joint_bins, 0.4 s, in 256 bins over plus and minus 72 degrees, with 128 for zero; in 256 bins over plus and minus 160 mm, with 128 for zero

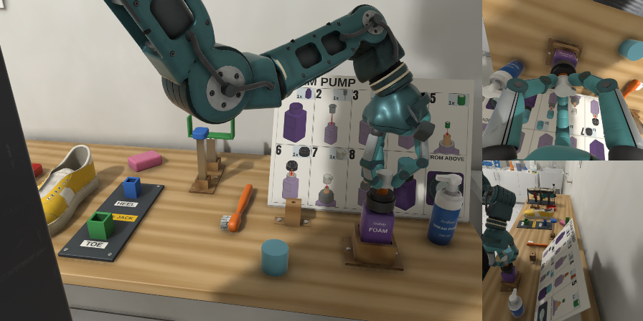R joints 43 25 80 -34 -83 -123, 381 -369 162, 0 0 -100, 22 97 0, 18, tips 0 -17 151, 16 9 151, -15 9 151. Torso joints 840. Base. Camera -249 -270 482, 88 21 -44, 23 -97 -1

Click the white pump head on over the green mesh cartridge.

126 140 106 117 103 174 5 128 128 128 128 128 128 128 128 128 128 128 128 128
